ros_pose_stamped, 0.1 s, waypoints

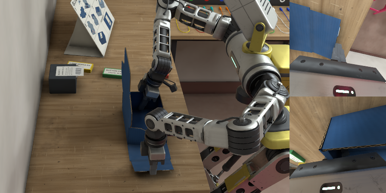R 421 -114 21, 31 -11 -95, -4 99 -13, 18. L 415 282 40, 0 1 -100, -4 100 1, 0. Base. Camera 595 1378 1093, -10 -82 -57, -99 9 5
right_pose: {position: {x: 0.4207, y: -0.1137, z: 0.0214}, orientation: {x: -0.028, y: 0.986, z: -0.061, w: 0.154}}
right_gripper: {position: 0.0179}
left_pose: {position: {x: 0.4145, y: 0.2823, z: 0.0399}, orientation: {x: 0.021, y: -1.000, z: -0.007, w: 0.001}}
left_gripper: {position: 0.0000}
base: {forward: 0.0000, left: 0.0000, turn_left: 0.000}

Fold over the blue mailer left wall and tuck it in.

right_pose: {position: {x: 0.4205, y: -0.1134, z: 0.0113}, orientation: {x: -0.029, y: 0.984, z: -0.074, w: 0.161}}
right_gripper: {position: 0.0160}
left_pose: {position: {x: 0.4163, y: 0.2590, z: 0.0675}, orientation: {x: 0.013, y: -1.000, z: -0.001, w: -0.002}}
left_gripper: {position: 0.0002}
base: {forward: -0.0006, left: 0.0000, turn_left: 0.000}
